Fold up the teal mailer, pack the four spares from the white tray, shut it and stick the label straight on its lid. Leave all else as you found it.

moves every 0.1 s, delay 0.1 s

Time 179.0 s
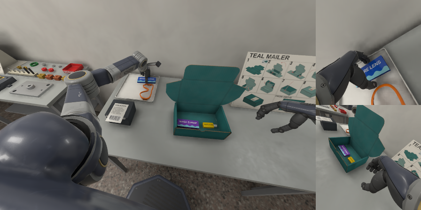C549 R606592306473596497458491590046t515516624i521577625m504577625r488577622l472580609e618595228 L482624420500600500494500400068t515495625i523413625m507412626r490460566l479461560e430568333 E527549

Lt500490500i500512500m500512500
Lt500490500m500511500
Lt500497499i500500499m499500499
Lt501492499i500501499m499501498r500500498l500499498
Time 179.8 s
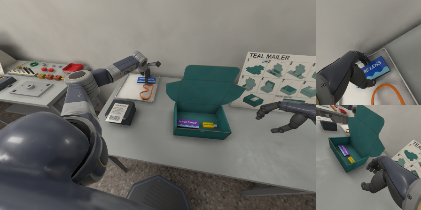C549 R606592306473596497458491590046t515516624i521577625m504577625r488577622l472580609e618595228 L482624420500600500494500400053t515488624i524420625m506420625r490460562l479460556e430568333 E527549

L500496499r500500497l500500498
L500491499r500500497l500500498
L501478497
L505461492i500506499r500499497l500499498
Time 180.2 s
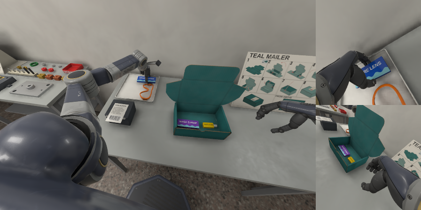C549 R606592306473596497458491590046t515516624i521577625m504577625r488577622l472580609e618595228 L483620420500600500494500400053t515489624i523421626m506421625r490460559l479460553e430566333 E527549

L508453484
L509455477e492476497
L508466467r500499499l500499499e488478494
L509481457e484486491
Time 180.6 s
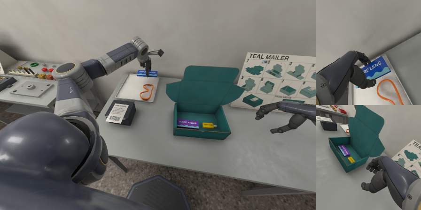C549 R606593306473596497458491590046t515516624i521577625m504577625r488577622l472580609e618595228 L486602410500600500494500400053t515489624i524421625m506421625r490459557l478459552e425557331 E527549

L508493451
L507497449500501500500r499498499
L507499448
L508500448e489495492
